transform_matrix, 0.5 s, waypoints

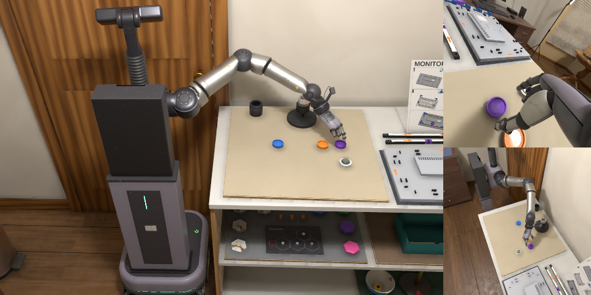R 66 -752 82, 17 -32 -93, -89 -46 0, 47, tips 13 -1 104, 12 79 105, 5 37 62, -9 34 55. Base. Camera -1313 -383 1174, 76 5 -64, 4 -100 -3
matrix: 0.430 -0.887 0.167 0.066 -0.827 -0.462 -0.322 -0.752 0.362 0.001 -0.932 0.082; gripper: 0.047; thumb: 0.013 -0.001 0.104; index: 0.012 0.079 0.105; middle: 0.005 0.037 0.062; ring: -0.009 0.034 0.055
base: 0.000 0.000 0.000

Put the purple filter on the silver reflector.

matrix: 0.416 -0.894 0.165 0.069 -0.828 -0.448 -0.339 -0.772 0.377 0.004 -0.926 0.026; index: 0.012 0.080 0.105; middle: 0.005 0.037 0.061
